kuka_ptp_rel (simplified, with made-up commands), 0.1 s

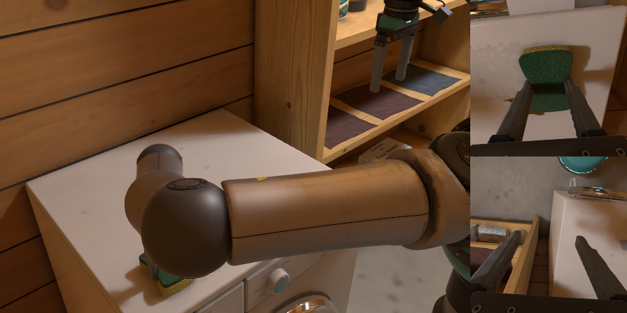R joints 110 56 -88 112 -72 103 -122, 353 -200 1092, 0 0 -100, 0 100 0, 80. L joints 105 69 -125 101 88 -63 31, 402 344 877, 11 0 -99, 0 100 0, 42. Torso joints 244. Camera -123 608 1481, 65 -53 -55, -64 -77 -1

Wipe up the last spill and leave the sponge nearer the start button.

R: PTP_REL {A1 -0.02, A2 -0.09, A3 -0.02, A4 -0.09, A5 -0.01, A6 0.00, A7 0.00}
L: PTP_REL {A1 -1.18, A2 -2.11, A3 0.63, A4 -3.26, A5 1.44, A6 0.53, A7 -1.42}
L: GRIP(40.9)
